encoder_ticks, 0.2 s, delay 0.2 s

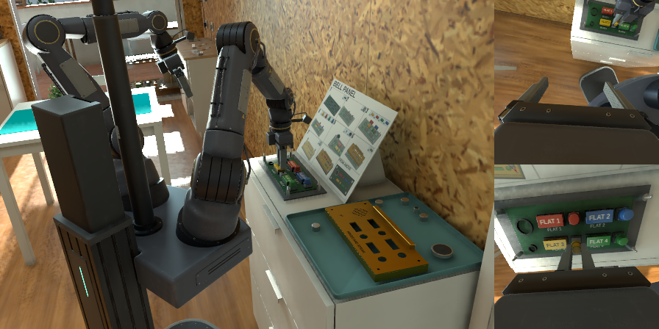R joints -42 48 -32 95 6 48 48, 474 -65 873, 0 0 -100, -57 -82 0, 16. L joints 1 -15 13 111 -11 72 -19, 336 213 1123, 27 -15 -95, -50 -86 0, 110. Torso joints 487. Base. Camera -556 -875 1493, 66 62 -43, 66 -75 -7
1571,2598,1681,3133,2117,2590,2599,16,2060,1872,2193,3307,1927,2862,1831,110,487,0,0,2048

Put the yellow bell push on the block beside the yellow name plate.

1577,2606,1684,3133,2119,2580,2596,0,2060,1872,2193,3306,1927,2862,1831,110,487,0,0,2048
